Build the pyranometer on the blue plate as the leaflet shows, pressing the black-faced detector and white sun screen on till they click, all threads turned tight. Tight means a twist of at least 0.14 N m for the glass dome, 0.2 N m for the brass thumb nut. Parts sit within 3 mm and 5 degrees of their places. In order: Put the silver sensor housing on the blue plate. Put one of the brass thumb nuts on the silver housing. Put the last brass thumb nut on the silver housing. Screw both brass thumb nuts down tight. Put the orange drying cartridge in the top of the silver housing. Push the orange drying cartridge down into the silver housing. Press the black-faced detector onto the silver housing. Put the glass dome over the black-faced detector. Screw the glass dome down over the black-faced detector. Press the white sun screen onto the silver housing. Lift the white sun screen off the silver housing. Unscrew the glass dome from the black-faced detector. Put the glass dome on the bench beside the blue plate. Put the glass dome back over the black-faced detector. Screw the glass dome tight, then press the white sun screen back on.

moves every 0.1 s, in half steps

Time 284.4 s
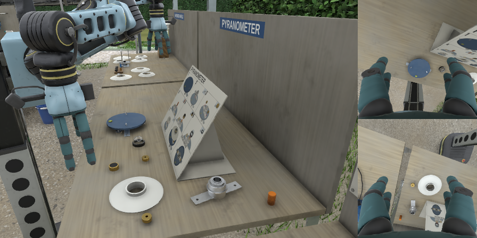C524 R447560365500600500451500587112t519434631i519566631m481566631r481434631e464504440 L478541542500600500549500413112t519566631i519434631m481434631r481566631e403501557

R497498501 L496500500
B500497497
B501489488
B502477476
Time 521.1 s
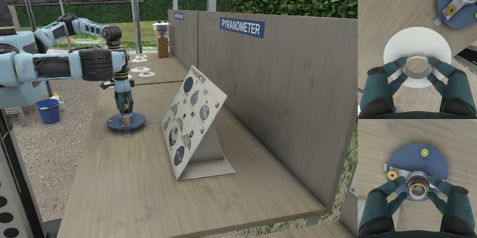C524 R438599516499600500456500590044t519469631i519530631m481530631r481470631e439535440 L422580570500600500446500416040t520528630i519472631m481472631r481528631e355516608

R498500499500498500500t500505500i500496500m500495500r500505500 Li498538483m498538482r498462483
R498500499500496500500 Li498538483m498538482r498462483
R499500497500484500500t500505500i500496500m500495500e500492500 Li498538483m498538482r498462482
R497498496500446500500t500504500i500496500m500495500r500504500 Li498538483m498538482r498461482
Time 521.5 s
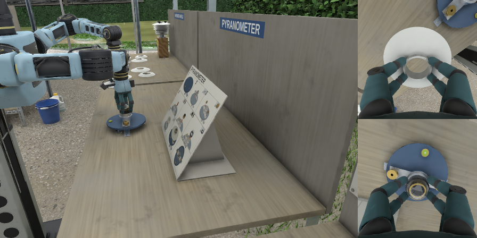C524 R439599516499600500452500588036t519475631i519526631m481526631r481474631e439534440 L422580570500600500446500416040t520528630i519472631m481472631r481528631e355516608

R497498496502402501500t500501500i500500501m500499500r500501500 Li498538483m498538482r498462482
R497498496502366501500t500503499i500494499m500494499r500506499 Li498538483m498538482r498462482
R499498497502350501500t500507498i500488497m500488497r500512497 Li498538483m498538482r498462482
R499498497502342501500t500509497i500485495m500484495r500516495 Li498538483m498538482r498462482
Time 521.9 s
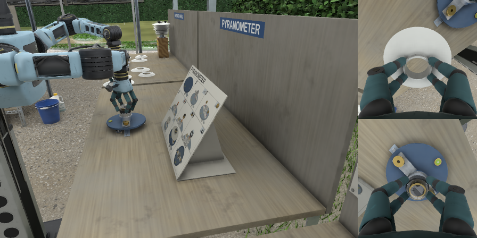C524 R439599516499600500408499539032t519476631i519524631m481525631r481475631e439534440 L422580570500600500446500416040t520528630i519472631m481472631r481528631e356515608

R499498497503340499500i500487496 Li498538483m498538482r498462482
R497498496503340499500 Li498538483m498538482r498462482
R497498496503340499500m500486496r500514496 Li498538483m498538482r498462482
R497498496502340501500 Li498538483m498538482r498462482
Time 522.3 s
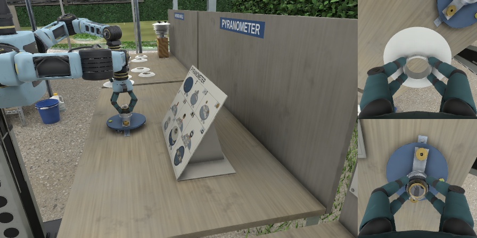C524 R439599516499600500410499456031t519477630i519524630m481524631r481475631e439534440 L422580570500600500446500416040t520528630i519472631m481472631r481528631e355515608

R497498496502340501500 Li498538483m498538482r498462482
R497498496502340501500 Li498538483m498538482r498462482
R497498496502340501500 Li498538483m498538482r498462482
R497498496503340499500 Li498538483m498538482r498462482
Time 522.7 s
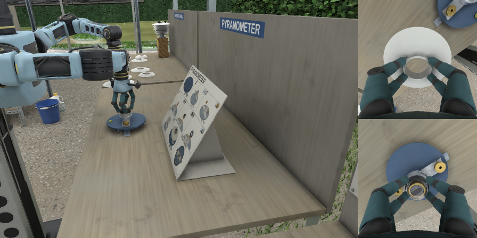C524 R439599516499600499474499404031t519477630i519524630m481524631r481475631e439534440 L422580570500600500446500416040t520528630i519472631m481472631r481528631e355515608

R497498496502340501500 Li498538483m498538482r498462482
R497498496502340501500 Li498538483m498538482r498462482
R497498496502340501500 Li498538483m498538482r498462482
R497498496504340502500 Li498538483m498538482r498462482
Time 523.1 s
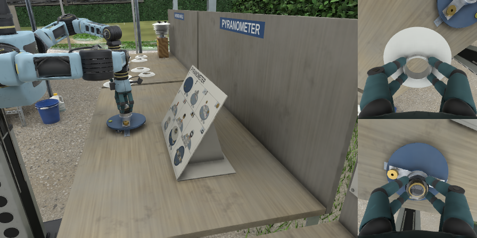C524 R439599516499600499555500417031t519477630i519524630m481524631r481475631e439535441 L422580570500600500446500416040t520528630i519472631m481472631r481528631e355515608

R497498496504340502500 Li498538483m498538482r498462482
R497498496504340502500 Li498538483m498538482r498462482
R497498496502338501500e500494500 Li498538483m498538482r498462482
R497498496502338501500 Li498538483m498538482r498462482
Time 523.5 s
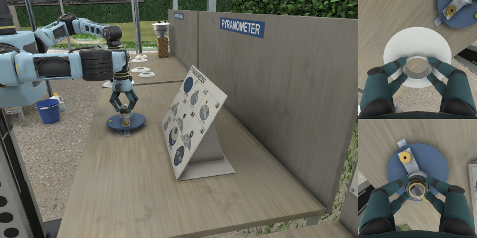C524 R439599516499600500599501487031t519477630i519524630m481524631r481475631e439535440 L422580570500600500446500416040t520528630i519472631m481472631r481528631e355515608

R497498496502340501500 Li498538483m498538482r498462482
R495498496502340501500 Li498538483m498538482r498462482
R497498496502340501500 Li498538483m498538482r498462482
R497498496502340501500 Li498538483m498538482r498462482
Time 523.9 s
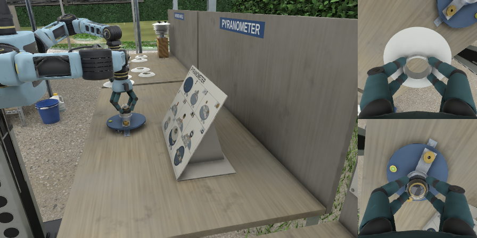C524 R439599517500600500575500566031t519477630i519524630m481524631r481475631e439534440 L422580570500600500446500416040t520528630i519472631m481472631r481528631e355515608

R498498495502348501500 Li498538483m498538482r498462482
R498498495502388501500 Li498538483m498538482r498462482
R498498495500432500500 Li498538483m498538482r498462482
Li498538483m498538482r498462482
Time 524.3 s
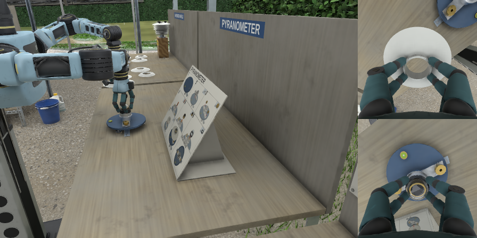C524 R438599516500600500526500597031t519477630i519524630m481524631r481475631e439534440 L422580570500600500446500416040t520528630i519472631m481472631r481528631e355515608

Li498538483m498538482r498462482
Li498538483m498538482r498462482
Li498538483m498538482r498462482
R497498496499502502500t499505499i500491498m500490497r500511497 Li498538483m498538482r498462482
R497498496499506502500t500502500i500497499m500496499r500504499 Li498538483m498538482r498462482
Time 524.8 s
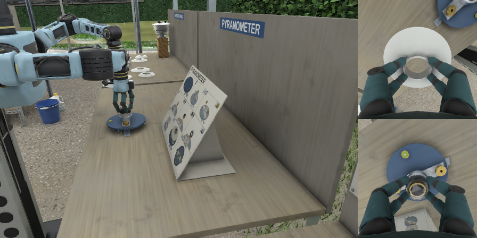C524 R438599516500600500523500597031t519477630i519524630m481524631r481475631e439534440 L422580570500600500446500416040t520528630i519472631m481472631r481528631e355515608

R497498496500516500500t500499500i500501500m500501500r500499500 Li498538483m498538482r498462483
R497498496500556500500t500497500i500503500m500503500r500497500 Li498538483m498538482r498462483
R499498497500600500500t500496500i500504500m500503500r500495500 Li498538483m498538482r498462482
R499498497498634499500i500503500m500502500r500496500 Li498538483m498538482r498462482
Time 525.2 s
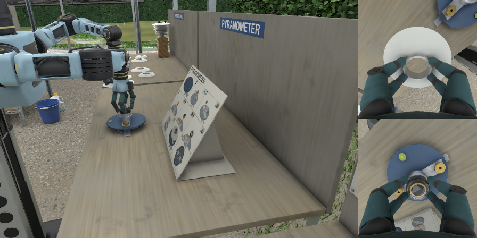C524 R438599516499600500544500590037t519474630i519527630m481528631r481473631e439534440 L422580570500600500446500416040t520528630i519472631m481472631r481528631e356515608

R499500497498652499500t500498500r500498500 Li498538483m498538482r498462482
R499500497498656499500m500501500 Li498538483m498538482r498462483
R499500497498660499500t500498500i500501500m500502500r500499500e500496500 Li498538483m498538482r498462483
R499498497498660499500 Li498538483m498538482r498462482
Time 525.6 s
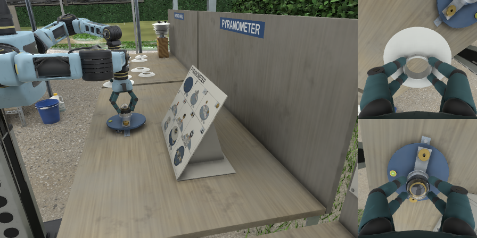C524 R438599516499600499595501530041t519472630i519529630m481529631r481471631e439535440 L422580570500600500446500416040t520528630i519472631m481472631r481528631e356515608

R499498497498660499500 Li498538483m498538482r498462482
R498498499498660499500t500499500i500501500 Li498538483m498538482r498462483
R498498499498660499500 Li498538483m498538482r498462483
R499498497498660499500t500499500 Li498538483m498538482r498462483
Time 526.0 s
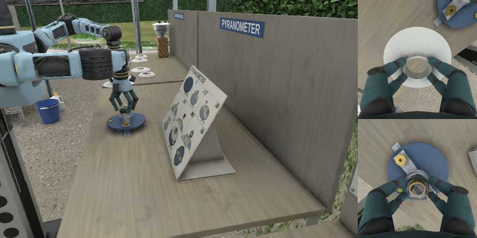C524 R438599516499600499585501447043t519470630i519530630m481530631r481470631e439534441 L422580570500600500446500416040t520528630i519472631m481472631r481528631e356515608

R499500497498660499500t500499500 Li498538483m498538482r498462482
R499500497499660497500t500499501i500501501 Li498538483m498538482r498462482
R497500496499660497500 Li498538483m498538482r498462483
R497498496498660499500 Li498538483m498538482r498462483
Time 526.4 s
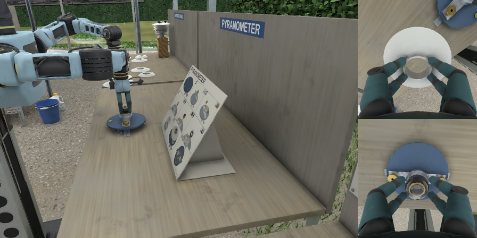C524 R439599516499600500516500401045t519469631i519531631m481530631r481470631e439534440 L422580570500600500446500416040t520528630i519472631m481472631r481528631e356515608

R497498496498660499500 Li498538483m498538482r498462483
R499498497498660499500e500496500 Li498538483m498538482r498462483
R499498497498660499500 Li498538483m498538482r498462483
R499498497498660499500 Li498538483m498538482r498462483
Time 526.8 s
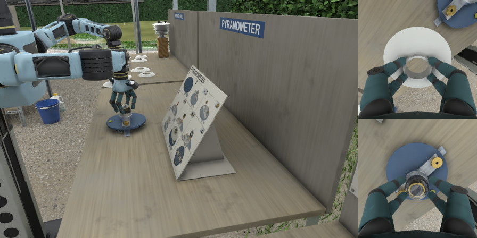C524 R439599516499600500436499423046t519469631i519531631m481530631r481470631e439534440 L422580570500600500446500416040t520528630i519472631m481472631r481528631e355515608

R498500499498660499500 Li498538483m498538482r498462483
R499500497498660499500 Li498538483m498538482r498462483
R497500496498660499500 Li497538483m498538482r497462483
R497500496498660499500 Lt499476491i497538483m498538482r497462483
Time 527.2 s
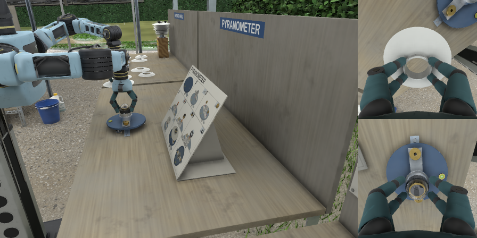C524 R439599516499600500400499497046t519469631i519531631m481530631r481470631e439534440 L422580570500600500446500416040t520528630i519472631m481472631r481528631e355515608

R497498496498660499500 Li497538483m497538482r497462483
R499498497500660500500e501494503 Li497538483m497538482r497462483
R498498499500652500500 Li497538483m497538482r497462482
R499500497500612500500 Li497538483m497538482r497462482
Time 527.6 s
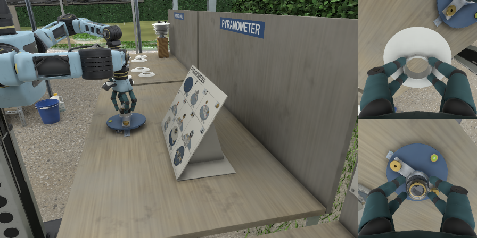C524 R438599516499600500432500573046t519469631i519531631m481530631r481470631e439534440 L422580570500600500446500416040t520528630i519472631m481472631r481528631e356515608

R499500497500566500500 Li497538483m497538482r497462483
Li497538483m497538482r497462483
R499498497500510500500 Li497538483m497538482r497462483
Li497538483m497538482r497462482
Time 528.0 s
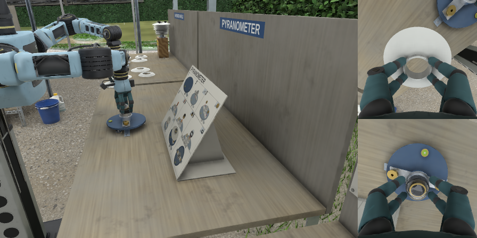C524 R438599516499600500455500590046t519469631i519531631m481530631r481470631e439533440 L422580570500600500446500416040t520528630i519472631m481472631r481528631e355515608

Li497538483m497538482r497462482
Li497538483m497538482r497462483
Rt499505500i500495500m500495500r500504500 Li497538483m497538482r497462483
R499500497500496500500 Li497538483m497538482r497462483
R499500497500484500500t500505500i500494500m500495500r500504500 Li497538483m497538482r497462483
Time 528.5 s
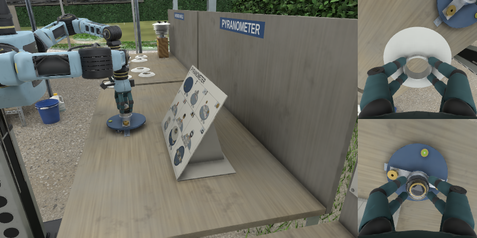C524 R438599516499600500456500590039t518473631i519528631m481527631r481472631e439533440 L422580570500600500446500416040t520528630i519472631m481472631r481528631e355515608

R499500497500446500500t500505500i500495500m500495500r500504501 Li497538483m497538482r497462483
R497498496502402501500t500501500i500498500m500499500r500500501 Li497538483m497538482r497462483
R497498496502366501500t500504499i500493498m500494499r500506499 Li497538483m497538482r497462483
R497498496502348501500t500507498i500487496m500488497r500512497 Li497538483m497538482r497462483
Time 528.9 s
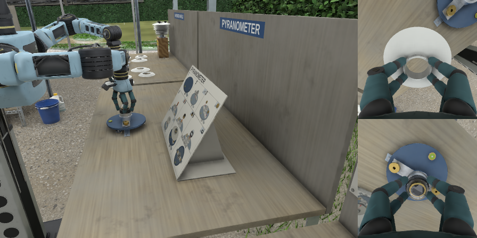C524 R438599516499600500424499565034t519475631i519525632m481526631r481474631e439534440 L422580570500600500446500416040t520528630i519472631m481472631r481528631e355515608

R499498497503342499500t500510497i500484495m500485495r500515495 Li497538483m497538482r497462483
R499498497503340499500 Li497538483m497538482r497462483
R499498497502340501500i500486496m500486496 Li497538483m497538482r497462483
R497498496502340501500t500508498 Li497538483m497538482r497462483
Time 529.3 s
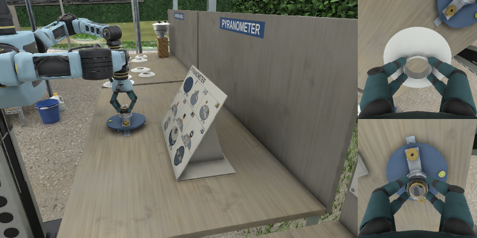C524 R439599516499600500401499487031t519477631i519524631m481524631r481475631e439534440 L422580570500600500446500416040t520528630i519472631m481472631r481528631e355515608

R496498498502340501500 Li497538483m497538482r497462483
R497498496502340501500r500514496 Li497538483m497538482r497462483
R497498496502340501500 Li497538483m497538482r497462483
R497498496502340501500 Li497538483m497538482r497462483
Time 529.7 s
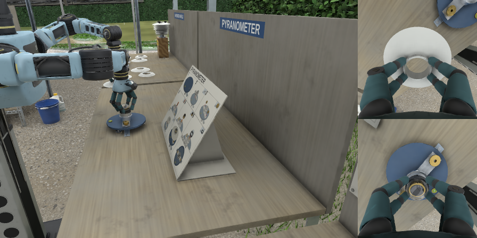C524 R439599516499600499445499417030t519477631i519523631m481524631r481475631e439534440 L422580570500600500446500416040t520528630i519472631m481472631r481528631e355515608

R496498498504340502500 Li497538483m497538482r497462483
R497498496504340502500 Li497538483m497538482r497462483
R497498496504340502500 Li497538483m497538482r497462483
R497498496502340501500 Li497538483m497538482r497462483
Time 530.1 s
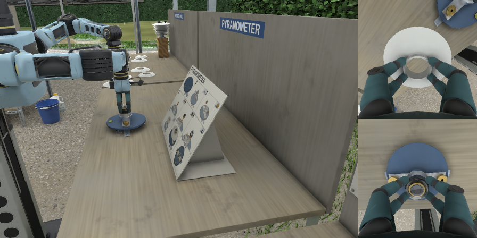C524 R439599516499600500526500404030t519477631i519523631m481524631r481475631e439535440 L422580570500600500446500416040t520528630i519472631m481472631r481528631e355515608

R497498496502340501500e500494500 Li497538483m497538482r497462483
R497498496502340501500 Li497538483m497538482r497462483
R495498496502340501500 Li497538483m497538482r497462483
R495498496502340501500 Li497538483m497538482r497462483
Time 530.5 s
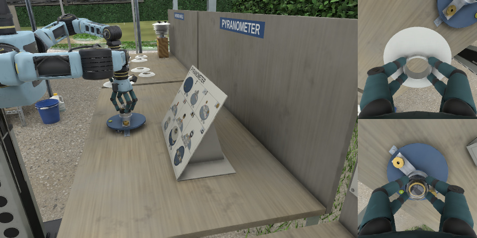C524 R439599516500600499590500456030t519477631i519523631m481524631r481475631e439534441 L422580570500600500446500416040t520528630i519472631m481472631r481528631e355515608

R495498496502340501500 Li497538483m497538482r497462483
R497498496502340501500 Li497538483m497538482r497462483
R497498496501340503500 Li497538483m497538482r497462483
R498498495501340503500 Li497538483m497538482r497462483
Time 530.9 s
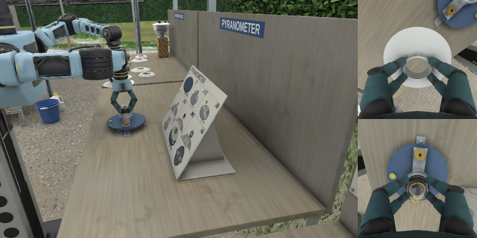C524 R439599517500600500592500539030t519477631i519523631m481524631r481475631e439534440 L422580570500600500446500416040t520528630i519472631m481472631r481528631e355515608

R498498495501340503500 Li497538483m497538482r497462483
R498498495502346501500 Li497538483m497538482r497462483
R498498495502386501500 Li497538483m497538482r497462483
Li497538483m497538482r497462483
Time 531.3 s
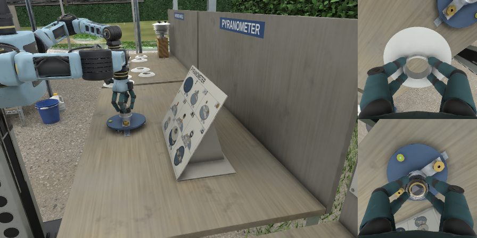C524 R438599516499600500536500593030t519477631i519524631m481524631r481475631e439534440 L422580570500600500446500416040t520528630i519472631m481472631r481528631e355515608

R497498496500472500500 Li497538483m497538482r497462483
Li497538483m497538482r497462483
Li497538483m497538482r497462483
Li497538483m497538482r497462483
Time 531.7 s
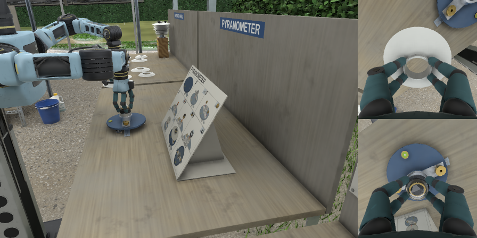C524 R438599516499600500523500597030t519477631i519523631m481524631r481475631e439534440 L422580570500600500446500416040t520528630i519472631m481472631r481528631e356515608

Rt499506498i501490497m501490497r501511496 Li497538483m497538482r497462483
R498498495500504500500t500502499i500497499m500497499r500504499 Li497538483m497538482r497462483
R498498495500516500500t500499500i500501500m500501500r500499500 Li497538483m497538482r497462483
R497498496500554500500t500497500i500503500m500503500r500497500 Li497538483m497538482r497462483
R499498497498596499500t500495500i500504500m500504500r500494500 Li497538483m497538482r497462483
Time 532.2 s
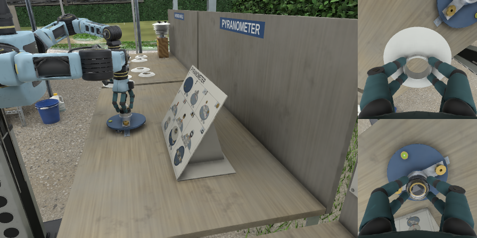C524 R438598516499600500531500595035t519475631i519526631m481527631r481474631e439534440 L422580570500600500446500416040t520528630i519472631m481472631r481528631e355515608

R499498497498630499500t500494500i500505500m500504500r500494500 Li497538483m497538482r497462483
R499498497498646499500m500503500r500497500e500494504 Li497538483m497538482r497462483
R499500497498652499500i500502500m500501500 Li497538483m497538482r497462483
R499500497500654500500 Li497538483m497538482r497462483
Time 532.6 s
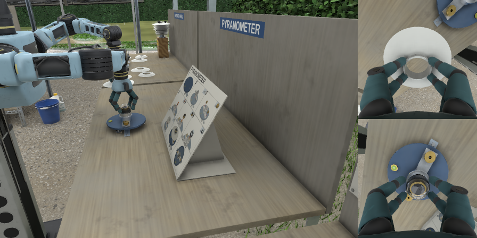C524 R438598516500600499586501551044t519470631i519530631m481530631r481469631e439534440 L422580570500600500446500416040t520528630i519472631m481472631r481528631e356515608

R499500497500654500500 Li497538483m497538482r497462483
R499498497500654500500 Li497538483m497538482r497462483
R499498497498654499500 Li497538483m497538482r497462483
R499498497498656499500 Li497538483m497538482r497462483
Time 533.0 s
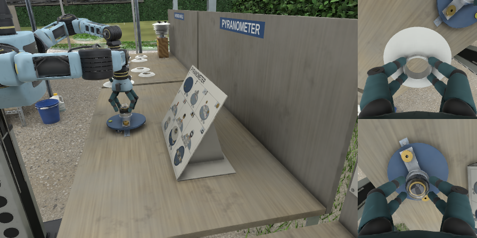C524 R439598516499600500596501472045t519470631i519530631m481530631r481469631e439534440 L422580570500600500446500416040t520528630i519472631m481472631r481528631e355515608

R496500498498656499500 Li497538483m497538482r497462483
R496500498498656499500 Li497538483m497538482r497462483
R496500498498654499500 Li497538483m497538482r497462483
R499498497498654499500 Li497538483m497538482r497462483
